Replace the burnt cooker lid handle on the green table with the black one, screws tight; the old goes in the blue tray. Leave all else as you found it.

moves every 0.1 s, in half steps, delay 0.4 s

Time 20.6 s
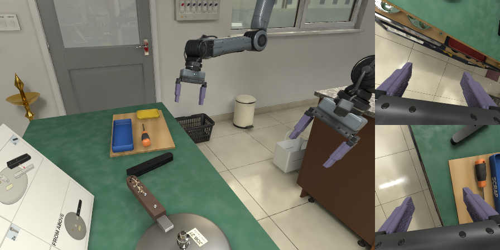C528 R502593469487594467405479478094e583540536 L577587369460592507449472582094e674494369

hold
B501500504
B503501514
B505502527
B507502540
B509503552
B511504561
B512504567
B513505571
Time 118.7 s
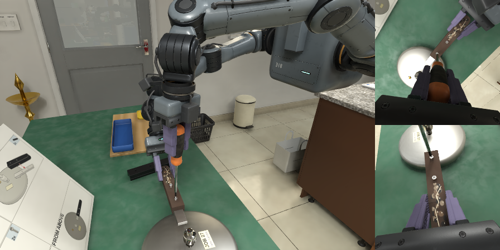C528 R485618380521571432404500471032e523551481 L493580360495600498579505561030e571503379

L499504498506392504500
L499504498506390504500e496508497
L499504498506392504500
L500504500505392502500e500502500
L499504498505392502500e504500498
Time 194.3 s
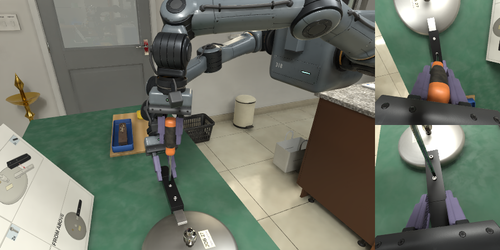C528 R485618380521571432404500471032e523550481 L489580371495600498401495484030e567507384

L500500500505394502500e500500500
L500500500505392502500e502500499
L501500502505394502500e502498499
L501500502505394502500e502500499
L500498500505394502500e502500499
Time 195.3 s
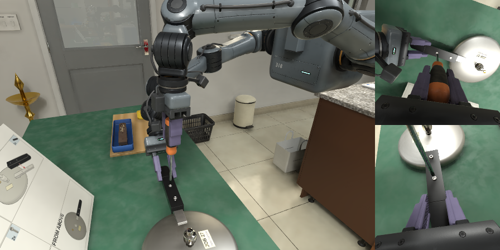C528 R485618380521571432404500471032e523550481 L490580372495600498561501421030e567507383

L499508498495588498500e506482504
L499506498493606499500
L500506500493610499500
L499506498493610499500
L499506498493610499500e501494502
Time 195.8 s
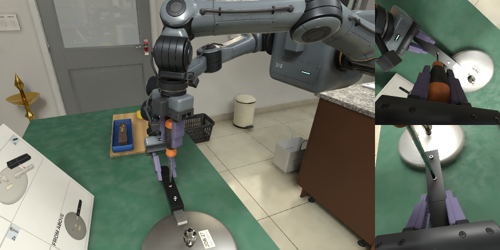C528 R485618380521571432404500471032e523551481 L489581372495600499555502417030e567507383

L499506498493610499500e497502499
L499506498493610499500e496504500
L499506498493610499500e497504499
L497506499493610499500e498504501
L497506499493610499500e498502501
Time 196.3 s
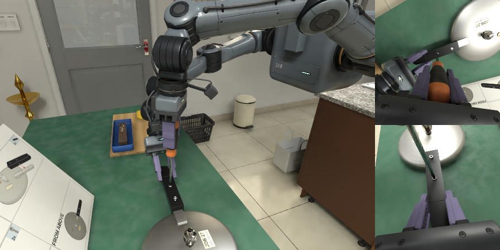C528 R485618380521571432404500471032e523551481 L489581371495600499456497410030e569504383

L497506499493612499500e498500501
L497506499493612499500e500500500
L498506501493610499500e500500500
L498506501493610499500e502502499
L498506501493612499500e501502497
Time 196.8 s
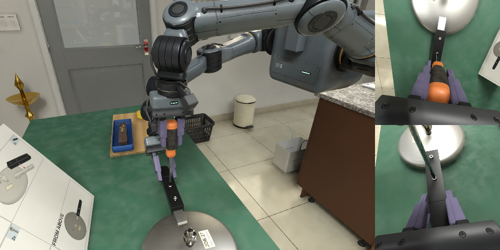C528 R485618380521571432404500471032e523550481 L489581371495600499400495493030e568504384

L498506501493614499500e501502497
L498506501493612499500e501502497
L498506501493612499500e503500496
L498506501493614499500e502502495
L500506500495614498500e502502495
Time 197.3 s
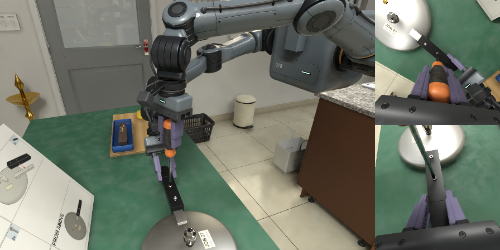C528 R485618380521571432404500471032e523551481 L489581372495600498443499582030e568504385

L500506500495614498500e504502494
R500498500500500500500 L500506500495614498500
L500506500495606498500e502498499
L500506500496568500500
L498504501498528501500
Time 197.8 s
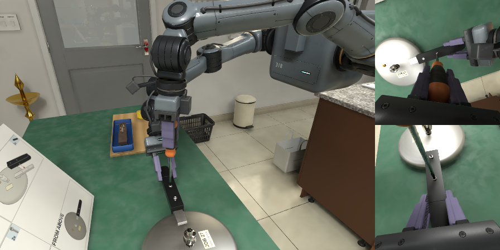C528 R485618380521571432404500471032e523551481 L489581372495600498542503591030e568504384

hold
hold
L498494501500500500500
L498484501500488500500
L500478496501456502500
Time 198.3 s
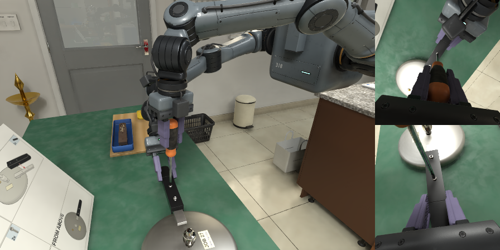C528 R485618380520571432404500471032e523551481 L489581372495600499579505561030e568504384

L500478491504422503500
L504488485505402502500
L506492481505396502500e496506497
L507492474505394502500e504496494
L508488471505394502500e507496492
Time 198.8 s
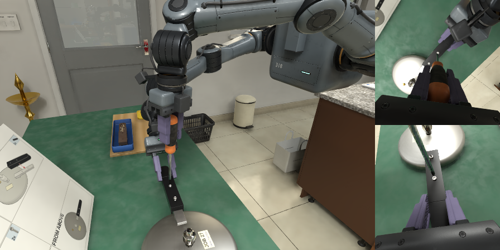C528 R485618380520571432404500471032e523551481 L489578371495600498555505584030e568504385

L508490471505392502500e505496493
L509490473505392502500e505494493
L509490473505392502500e505496493
L507492479505392502500e504498496
L505494484505392502500e503498496
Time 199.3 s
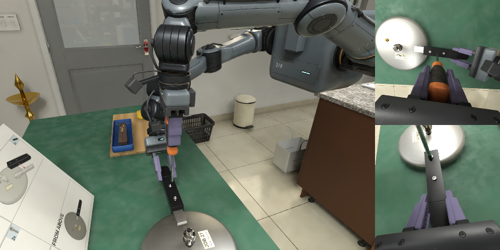C528 R485618380520571432404500471032e523551481 L491575364495600498457499590030e568505383

L504496489505392502500e503498496
L502498495505392502500e503500496
L502498499505394502500e502498499
L502498499505392502500e502498499
L502498499505392502500e500496500
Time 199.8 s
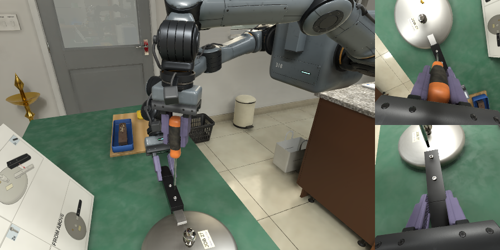C528 R485618380520571432404500471032e523551481 L493574359495600499400495507030e570504381

L500500500505392502500e502498499
L501500502505392502500e501498497
L501500502505392502500e502496499
L500500500505392502500
L501500502505392502500e499506498
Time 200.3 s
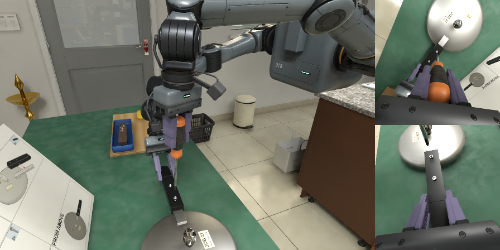C528 R485618380520571432404500471032e523551481 L493573359495600498444496418030e570503381

L501498502505394502500e504496498
L500498500505392502500e504500498
L498500501505400502500
L497500499504438503500
L500500500501480502500
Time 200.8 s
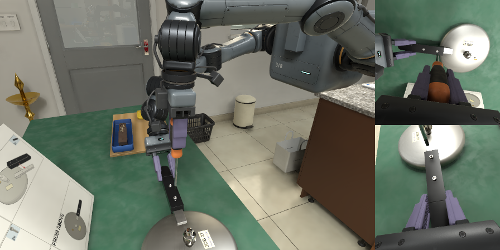C528 R485618380520571432404500471032e523551481 L494573359495600498543500410030e570504381

hold
hold
L498512501
L496524502499500498500
L498524501
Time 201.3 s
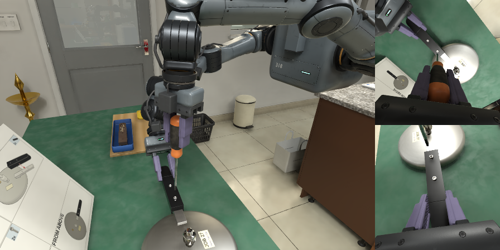C528 R485618380520571432404500471032e523551481 L494574359495600498580503440030e570505380

L498520501
L499520498
L499518498500508500500
L499510498500546500500e508490494
L499506498497588499500e511478499
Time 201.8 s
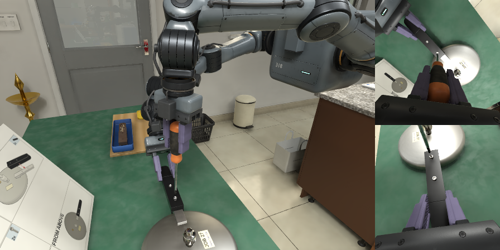C528 R485618380520571432404500471032e523551481 L493579360495600498580502440030e569508379

L500506500495606498500
L500504500493608499500
L500504500495608498500e502496499
L499504498495608498500e497506499
L499504498495608498500e498502501
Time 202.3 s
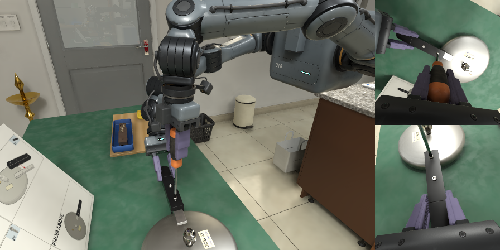C528 R485618380520571433404500471032e523551481 L493581359495600499536500407030e570505379

L499504498495610498500e500500500
L497504499495610498500e498502501
L497504499495608498500e498504501
L497504499493608499500e499504498
L497504499495608498500e502502499
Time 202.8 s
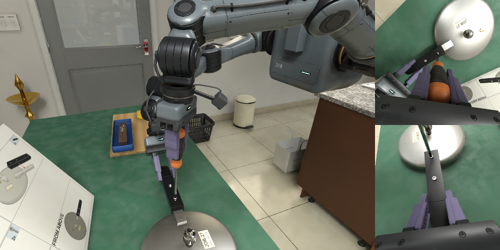C528 R485618380520571432404500471032e523551481 L493581359495600499438496422030e571504379

L497504499496608500500e501500497
L498504501496608500500e502502495
L498504501496608500500e500502496
L498504501495610498500e501502497
L498504501496610500500e500504496
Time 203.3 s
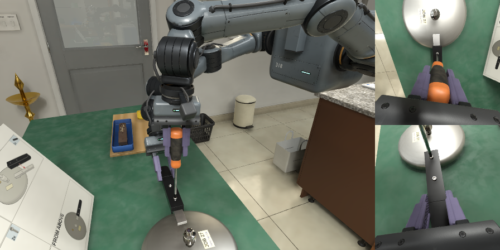C528 R485618380520571432404500471032e523551481 L493581359496600499401496515030e570504380

L498504501496608500500e502502495
L500504500496608500500e500500496
L500502500496608500500e500500496
L500502500496608500500e500500496
L500502500495608498500e503500496
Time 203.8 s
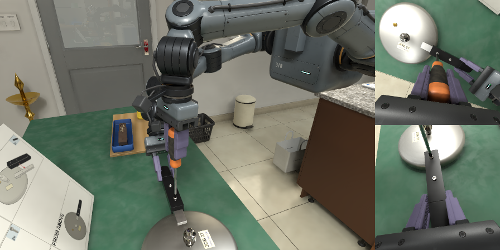C528 R485618380520571432404500471032e523551481 L493581359496600498463500593030e570505380

L500502500495608498500e503498496
L500502500496600500500e502498495
L500502500497562499500
hold
L498502501500502500500
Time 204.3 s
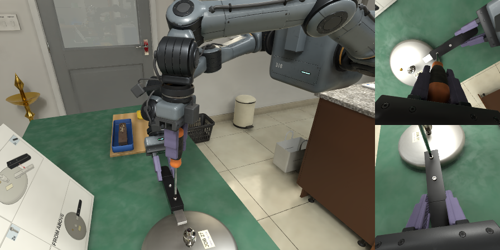C528 R485618380520571432404500471032e523551481 L493581360496600498562504578030e570504380

hold
hold
L500494500501492502500
L499488498501480502500
L499488498504446503500
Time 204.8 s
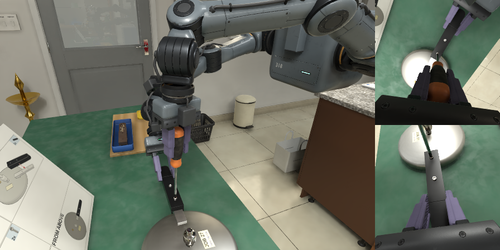C528 R485618380520571432404500471032e523551481 L493581360496600498581505558030e570504380

L497494499505410502500
L499498498505396502500
L500500500505394502500e493506504
L501500497505394502500e499496503
L499498498505394502500e497498504
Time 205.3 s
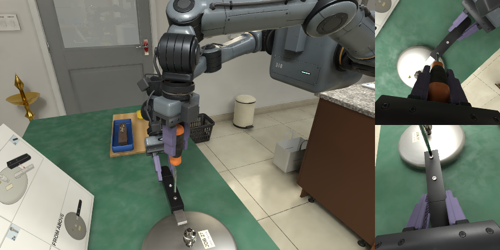C528 R485618380520571432404500471032e523551481 L493579359495600498551504586030e569506379

L499498498505394502500e498502501
L499500498504394503500e499500498
L501500497503394501500e501496502
L501500497505394502500e500500500
L500500500505394502500e500502500
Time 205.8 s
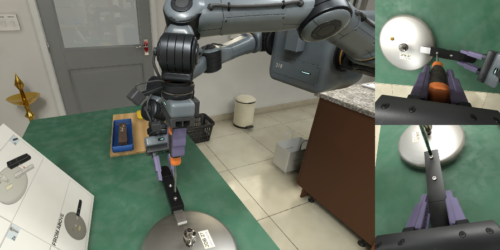C528 R485618380520571433404500471032e523551481 L492579359495600499453499588030e569507380

L502500499505394502500e501500497
L500498500505394502500e502498499
L502500499505394502500e502498499
L500498500505394502500e500500500
L500498500505394502500e501500497
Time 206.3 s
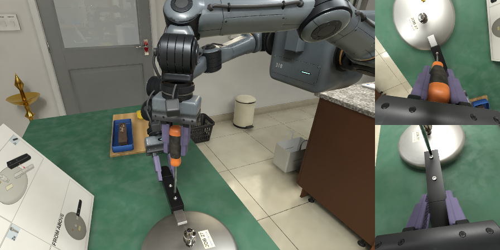C528 R485618380520571433404500471032e523550481 L493579359495600498400495505030e569507380

L500500500505394502500e501500497
L502500499505394502500e504498496
L501500502505394502500e500498500
L501498502505392502500e500500500
L500498500505392502500e500498500
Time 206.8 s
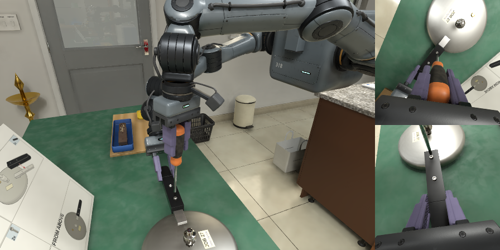C528 R485618380520571432404500471032e523550481 L493579359495600499445496417030e569507379

L500498500505394502500e500496500
L498500501504394503500
L498502501504402503500e495512498
L500508500503440501500
L500512500502488499500
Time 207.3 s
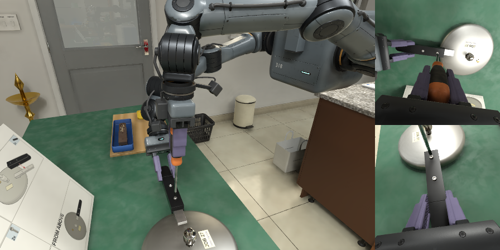C528 R485618380520571432404500471032e523551481 L493579359495600499543501410030e570507379

L499510498499542498500
L499506498496586500500
L499504498495606498500
L499504498495610498500
L499504498493610499500
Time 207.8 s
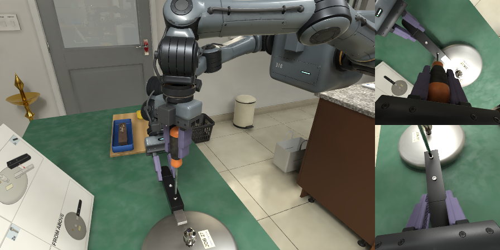C528 R485618380521571432404500471032e523551481 L493581359496600499570502429030e569509379

L499504498493610499500e506488499
L499504498495608498500e500502500
L497504499495608498500e498504501
L497504499495610498500e498504501
L497504499493610499500e499504498
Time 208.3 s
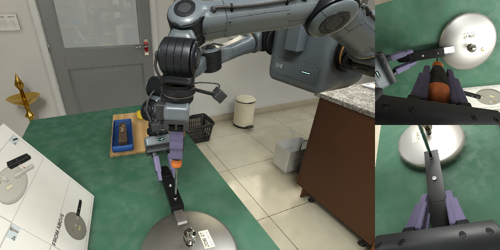C528 R485618380521571432404500471032e523551481 L493581359495600499474498403030e571504379

L497504499493610499500e501502497
L497504499496610500500e500504496
L497504499496608500500e502502495
L497502499496608500500
L497502499495610498500e503496501
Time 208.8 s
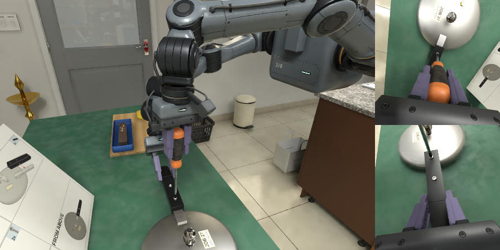C528 R485618380521571432404500471032e523551481 L493581359496600498404495474030e570505380

L498502501493610499500e499504498
L498502501496608500500e502502495
L497502499496608500500e502500495
L498502501496608500500e502500495
L498502501496606500500e503498496
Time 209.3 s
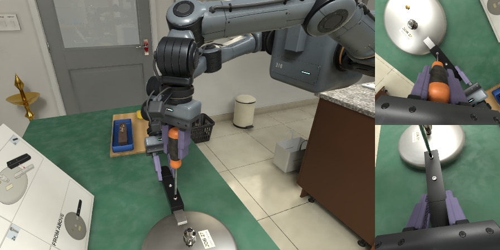C528 R485618380521571432404500471032e523551481 L493581359496600498429499571030e570504380

L498502501496608500500e502502495
L500502500496608500500
L500502500496608500500e502498495
L500502500496600500500e499506494
L498502501497560499500
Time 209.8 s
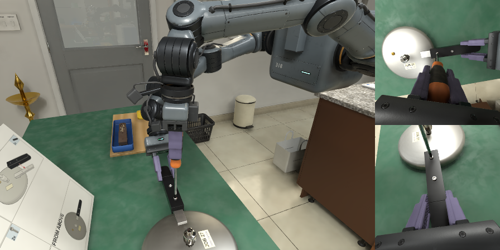C528 R485618380521571432404500471032e523551481 L493581360496600498526503597030e570504380

L497502499500520500500
hold
L500502500
hold
hold
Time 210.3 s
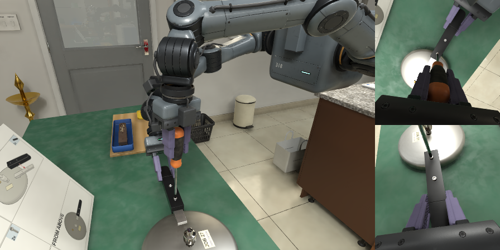C528 R485618380521571432404500471032e523551481 L493581360496600498581504558030e570504380

L498494501500494500500
L500488500501480502500
L500488500504444503500
L499494498505410502500
L497498499504396500500
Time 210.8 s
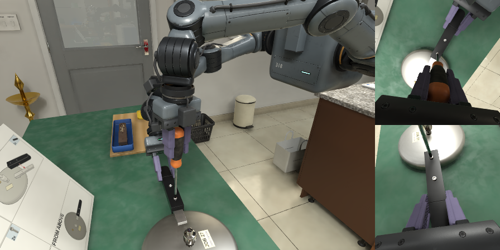C528 R485618380521571432404500471032e523551481 L493581360496600498580505560030e570504380

L497500499504394500500e494510505
L499500498504394503500e502496499
L501498497504394503500e503498496
L500500500505394502500e500500500
L499500498505394502500e500500500
